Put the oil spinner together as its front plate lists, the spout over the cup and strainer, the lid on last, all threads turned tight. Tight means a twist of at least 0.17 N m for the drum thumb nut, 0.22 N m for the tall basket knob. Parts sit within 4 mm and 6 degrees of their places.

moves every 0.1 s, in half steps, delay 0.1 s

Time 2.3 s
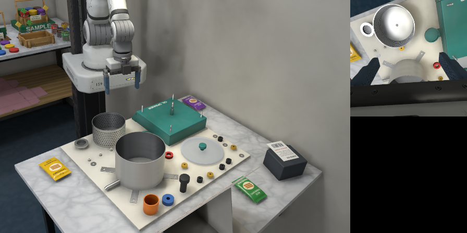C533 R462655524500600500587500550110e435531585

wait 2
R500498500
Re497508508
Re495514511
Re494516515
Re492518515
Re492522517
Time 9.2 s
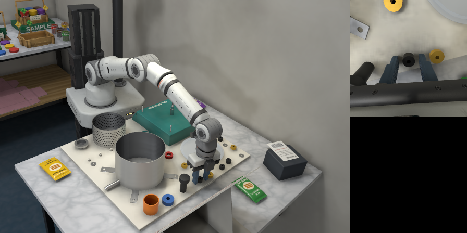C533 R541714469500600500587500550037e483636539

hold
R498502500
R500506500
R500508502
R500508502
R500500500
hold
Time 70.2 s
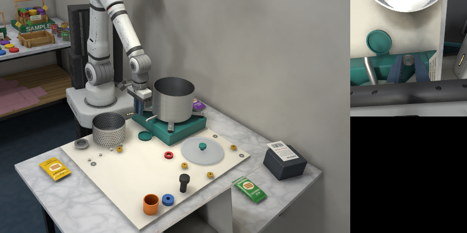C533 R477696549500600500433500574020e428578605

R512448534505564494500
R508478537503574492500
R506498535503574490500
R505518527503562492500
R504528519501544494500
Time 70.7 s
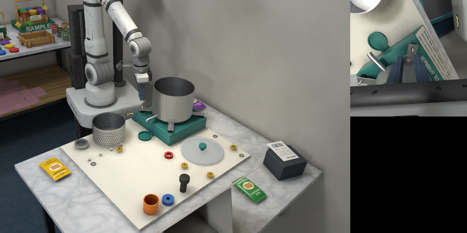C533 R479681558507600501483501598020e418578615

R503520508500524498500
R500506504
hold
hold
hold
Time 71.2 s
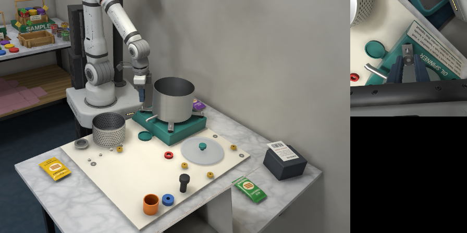C533 R480685560509600500504500600020e417578616

hold
R500500498
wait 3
R502516500
R502530500
R502532500
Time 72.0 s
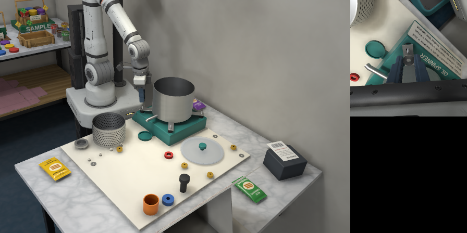C533 R480686560509600500504500600020e418578615

R500526500
R500518500
R500512500
R500506500
hold
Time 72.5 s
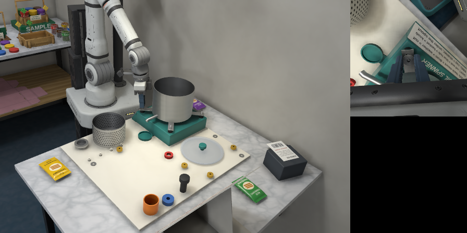C533 R480692560509600500504500600020e421578611

hold
hold
R500510500
R500520500
R500518500
hold
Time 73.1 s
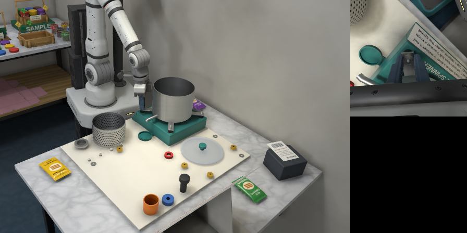C533 R480695560509600500504500600020e423578610

hold
R500500500500500500517
hold
hold
hold
hold
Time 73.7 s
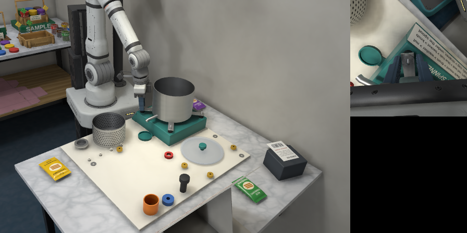C533 R480695560509600500504500600032e423578610

hold
R500496500
R500480500
R496462496
R482454468500502500500
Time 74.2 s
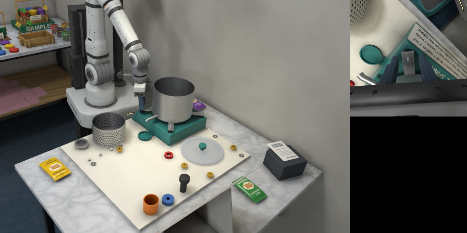C533 R480693560509600500504500600037e422578611

R467458436500504502500
R456470412500506504500
R451480404500506504500
R449488399500508504500
R449494399500508504500
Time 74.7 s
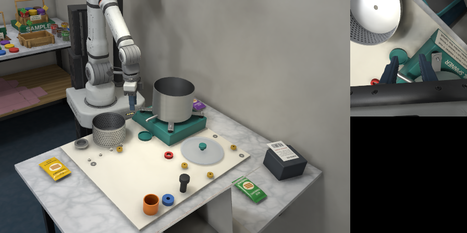C533 R470684541507600499508500600037e423578610

R447500399500506504500
R447502399500506504500
R447506399500506504500
R449512399500508504500
R449516399500508504500
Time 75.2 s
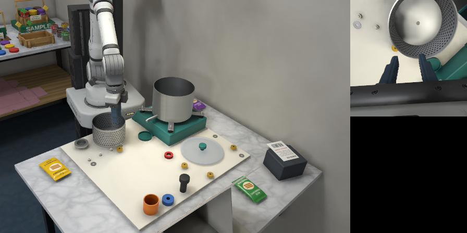C533 R456684515504600500514500599037e429579594

R449520401500506504500
R449528403499506506500
R452538408500506504500
R463562423500506504500
R472580444
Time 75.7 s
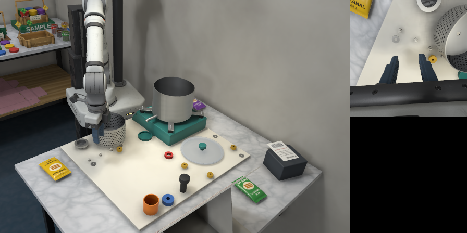C533 R443691490501600500520499598037e430585571

R484582468
R493568487
R498538500
R500512500
R500500500
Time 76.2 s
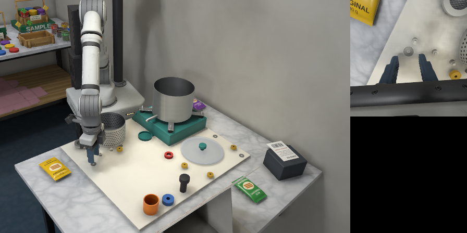C533 R440707484500600500521500598037e431592557

hold
R500504502
R500520502
R498538502
R498540502
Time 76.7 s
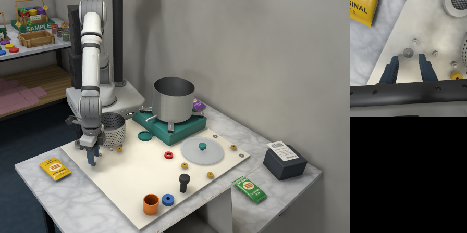C533 R440710484500600500521500598037e431593556

R498528502
R500514500
hold
hold
R500502500500502500479
R500500500
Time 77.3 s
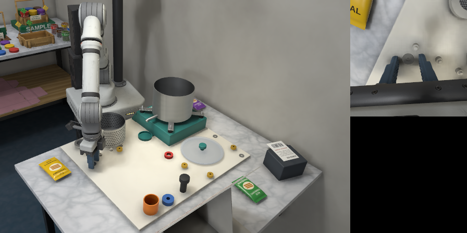C533 R440715484500600500521500598037e431595553

hold
hold
hold
R509480505500494500500
R523460513500484498494
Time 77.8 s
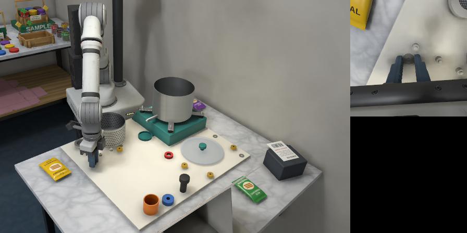C533 R440715484500600500522500598021e431595554

R549452528500470498500
R572458541500456498500
R585464550500448498500
R587468550500446496500
R587470550502448496500
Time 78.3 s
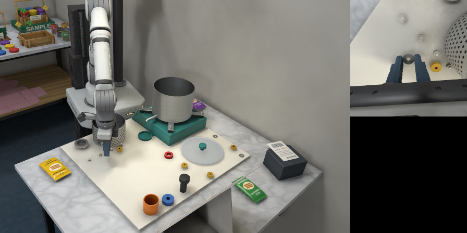C533 R454705492501600500492501600021e435589564

R587470550502448496500
R587470550502446496500
R587470550502446496500
R587470548502448496500
R587470550502448496500
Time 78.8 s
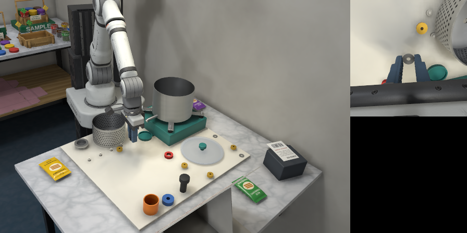C533 R477697506503600502445500584021e442586573

R587470550502446496500
R587470550504446496500
R587470548504448496500
R585472548504450496500
R572476541502456498500
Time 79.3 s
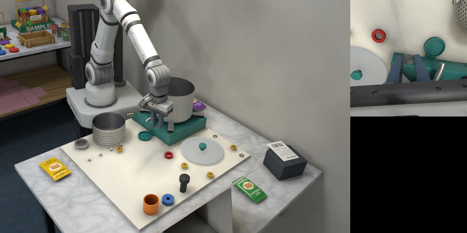C533 R500689519503600506412500548021e448585579

R553482530502468498500
R528490517502482498500
hold
R500500500500500500500
hold
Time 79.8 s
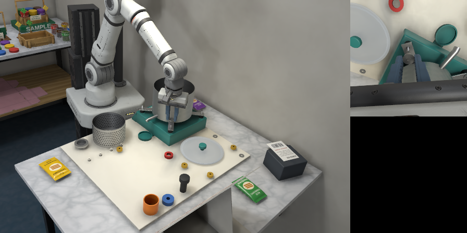C533 R512685526502600509403500525021e452586580

R500502500
R500514498
R500528498
R500532498
R500526500
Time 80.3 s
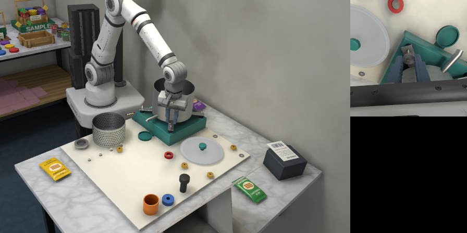C533 R512689525502600509403500525021e453587579

R500518500
R500512500
hold
hold
hold
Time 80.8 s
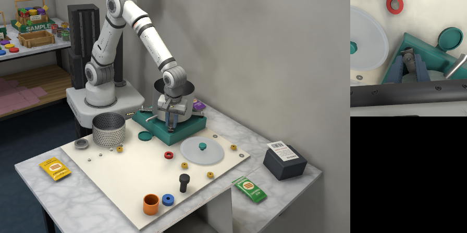C533 R512693525502600509403500525021e455588578

R500510500
R500520500
R500518500
hold
hold
R500502500500500500516
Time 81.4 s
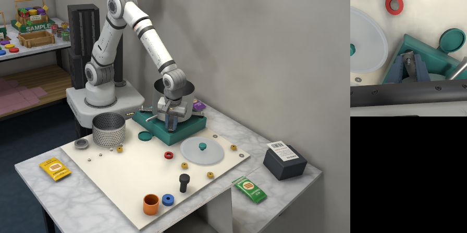C533 R512695525502600509403500525021e455588577

hold
hold
hold
R500488500
R500470500
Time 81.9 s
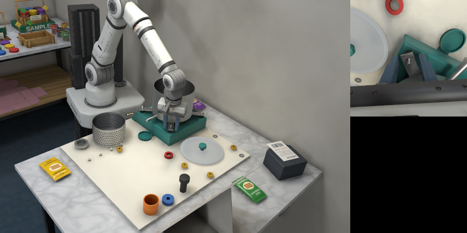C533 R512696525502600509403500525037e456588577

R513456493500502500500
R536454482498506500500
R562472471498512502500
R581502465498516502500
R590526470498518502500
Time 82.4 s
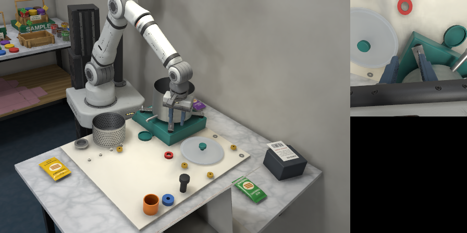C533 R519687522503600507404500530037e458589576

R595538483496520502500
R594540503494520501500
R592542523496522502500
R584542540496522502500
R576540555496522502500
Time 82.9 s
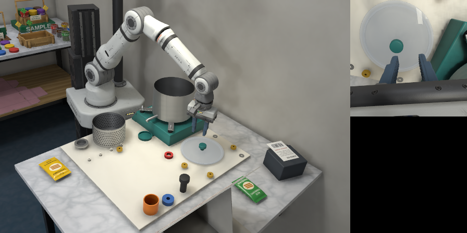C533 R544696520501600504411499546037e475601570

R569538568496520500500
R560536577496518500500
R548530574496516502500
R535524562498514502500
R523514543
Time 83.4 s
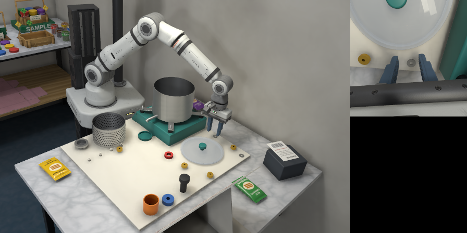C533 R561705537500600500421500561037e487607576

hold
R502500504
hold
hold
R500520500500502500500
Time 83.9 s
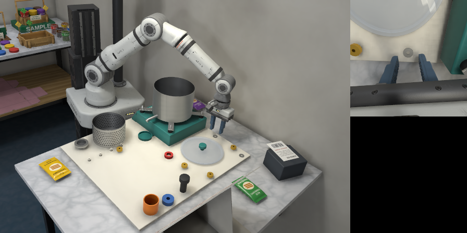C533 R564707543500600500423500564037e489608579

R500540498
R500542498
R500528500
R498512502
R500504500
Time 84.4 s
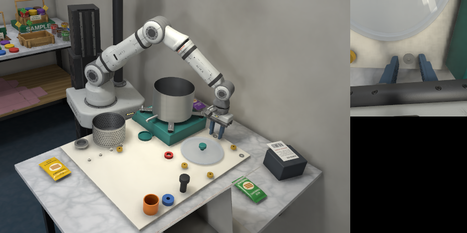C533 R564715543500600500424500565037e491610577

hold
hold
R500502500500500500479
R500500500
hold
hold
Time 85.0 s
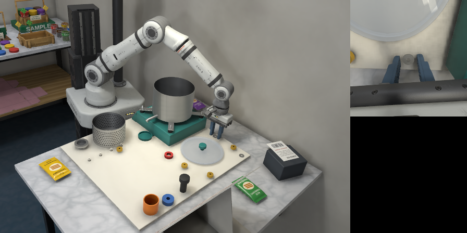C533 R564715543500600500424500565025e491610577

hold
R495472507500504500500
R490442515500512500494
R478418532500528500500
R468412547500540500500
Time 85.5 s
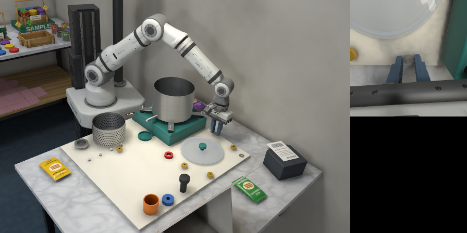C533 R563709544501600500426501568020e488607579

R463408556500548500500
R463410556502550502500
R468424547502542502500
R476444537500532502500
R486470520500518500500
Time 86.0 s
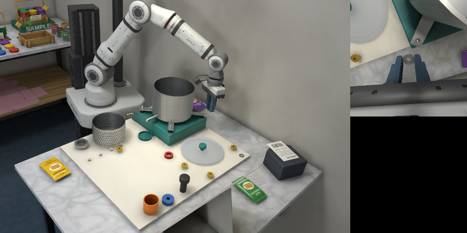C533 R555687557500600500458500591020e474593589

R495490507
hold
hold
R483512494
R469526488
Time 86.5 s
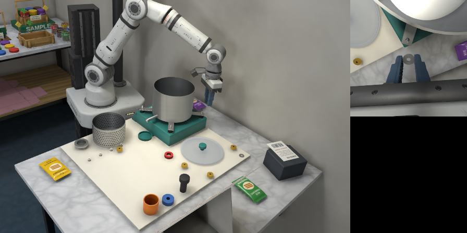C533 R553683560500600500466500594020e471591591

R471536489
R483538494
R494532497
R498520500
hold
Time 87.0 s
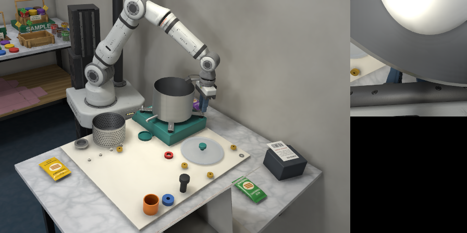C533 R547691558500600500466500594020e470591590

hold
hold
hold
R500512500
R500524500
R500520500
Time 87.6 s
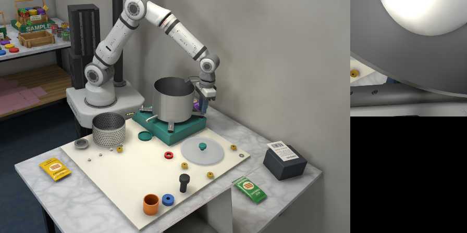C533 R547693558500600500466500594020e471591589

hold
hold
hold
R500500500500500500510
hold
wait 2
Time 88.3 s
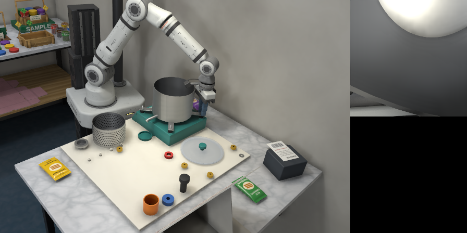C533 R547695558500600500466500594023e472592589

R500498500
R500482500
R502460498
R509438489
R523432474
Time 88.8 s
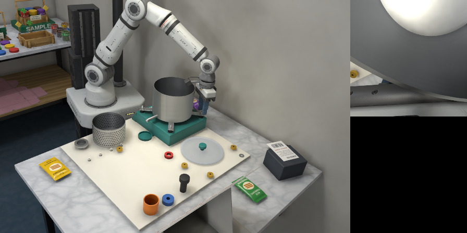C533 R548692558500600500466500594030e471591590

R544456453
R560490432
R569516423
R567524427
R555524440
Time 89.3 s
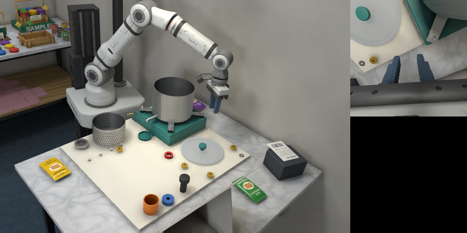C533 R559683544500600500466500594030e479598583

R540518454
R521510476
R507502491
hold
hold
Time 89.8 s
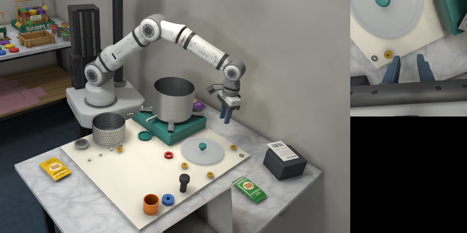C533 R568687534500600500466500594030e488608576

hold
R500500502 B501500500
B502500500
B504500500
B505500500
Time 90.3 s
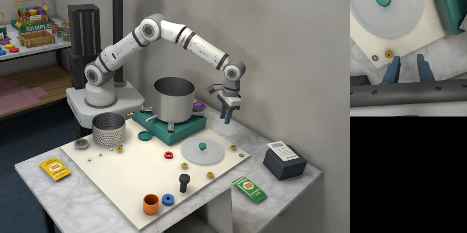C533 R569687534500600500466500594030e488608576

B507500500
B508500500
B509500500
B509500500
B510500500
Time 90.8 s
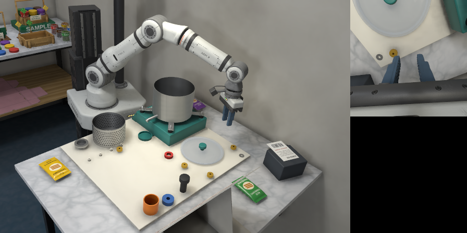C533 R571687530500600500466500594030e490608573

B511500500
B511500500
B510500500
B510500500
B509500500
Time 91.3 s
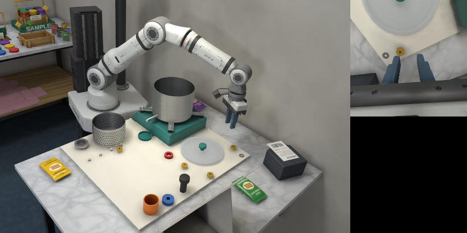C533 R573687526500600500466500594030e493608568

B508500500
B507500500
B506500500
B504500500
hold
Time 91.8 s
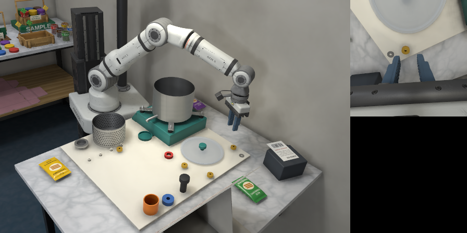C533 R575687522500600500466500594030e495608564

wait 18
R500500500
Re502494498
Re504486498
Re504480498
Re504480498
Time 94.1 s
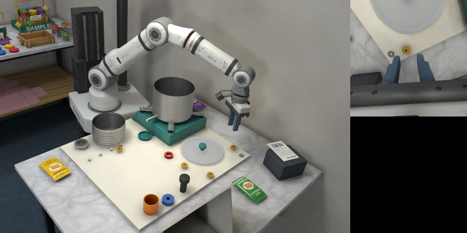C533 R576687522500600500466500594030e495606564

Re504482498
hold
hold
hold
hold
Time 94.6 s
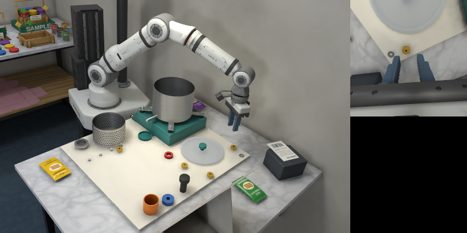C533 R575688522500600500466500594030e496603563

hold
R502502498500502500507
R514520487500508500500
R529544475500514500500
R545566463500522500500
R553576458500526500500
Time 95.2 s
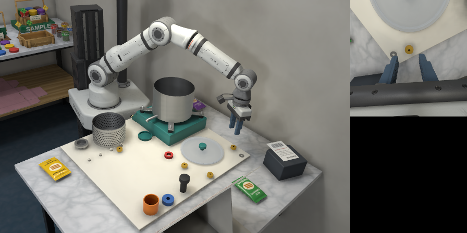C533 R578692520500600500471500596037e499607561

R549570461500524500500
R538556470500518500500
R520528484
R507508495
hold
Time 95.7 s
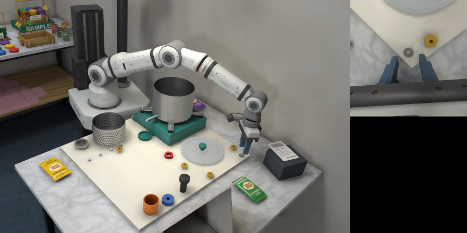C533 R589707511500600500488500599037e510627554

hold
R498520502
R498540502
R498542502
R500528500
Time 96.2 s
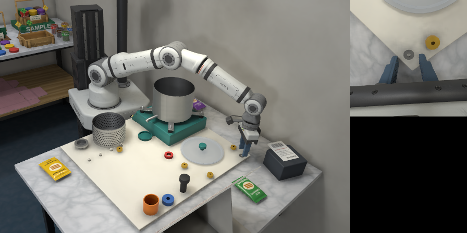C533 R589711511500600500488500599037e510628554

R498512502500502500500
hold
hold
R500500500500500500478
hold
R500498500
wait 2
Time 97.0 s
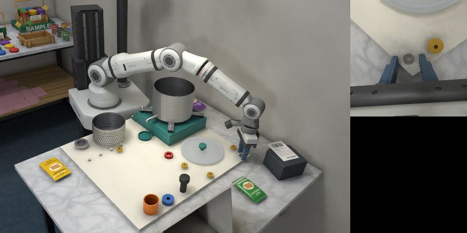C533 R589715511500600500489500599037e511629554

hold
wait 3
R500500500500500500495
hold
hold
R498472504
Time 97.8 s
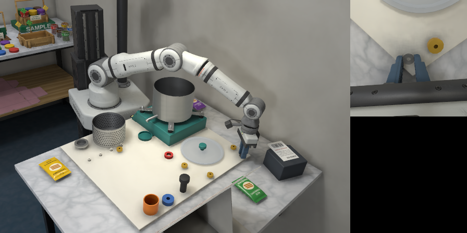C533 R589715511500600500489500599020e511629554

R497442510500502500500
R490420531500512500500
R483420556500520500500
R479434580500528498500
R473450594500534498500
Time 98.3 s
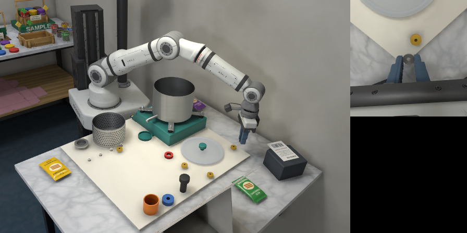C533 R586699520501600499499501600020e507618559

R470462601500538498500
R468466603500538498500
R462468600500538498500
R456470598500540500500
R449472595500542500500
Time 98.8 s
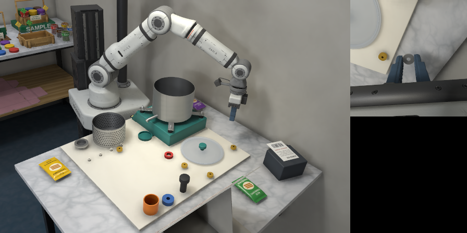C533 R578689546503600498533501594020e496599574

R441474592500542498500
R434476585500542498500
R428478580498542498500
R421482575498544500500
R413484571500544500500
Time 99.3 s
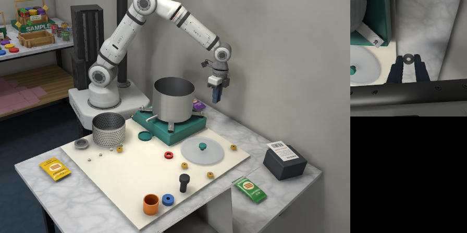C533 R561683569504600496566500575020e479584587

R408486562500542500500
R405490555498542500500
R402492549498542500500
R398496545498540500500
R395498540498540500500
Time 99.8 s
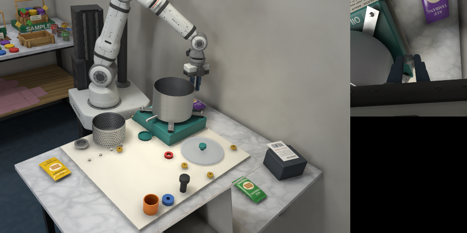C533 R539681583503600493588500547020e457575594

R399504539498538500500
R420516529500530500500
R447526520500520502500
R475520509500512502500
hold
